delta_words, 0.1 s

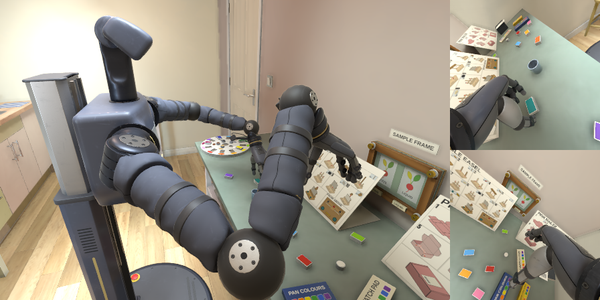R 241 313 528, 0 100 0, 97 0 24, 96, tips 15 -12 123, 21 106 124, 4 106 125, -13 107 122, -28 104 102. L 139 565 975, 0 100 0, -37 0 93, 34, tips 15 -13 124, 15 -80 125, 7 -44 74, -10 -40 66, -21 -39 59. Base. Camera 604, -1 41 91, 100 2 0

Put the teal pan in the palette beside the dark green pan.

R right 0 L right 2 down 3 tipaway 0 open 1t500500500m500500499r500500500l500500500 B500500500
